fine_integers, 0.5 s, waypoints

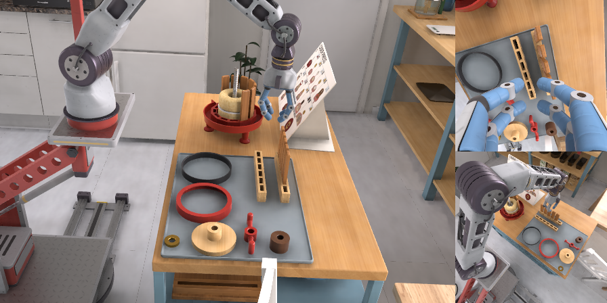R 810 -122 238, 0 0 -100, 97 -24 -1, 17, tips 19 -17 147, 18 16 147, -18 16 147, -18 -16 146. Base. Camera 645 -1350 859, 2 85 -53, 100 1 5
80988,-12240,23814,-24719,-19294,27,1725,1873,-1684,14661,1842,1641,14681,-1842,1632,14663,-1842,-1555,14618,0,0,0

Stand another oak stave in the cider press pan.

84910,-20385,17090,-22344,-22041,-16,1713,1873,-1689,14658,1842,1653,14674,-1842,1620,14608,-1842,-1524,14577,3,-46,0
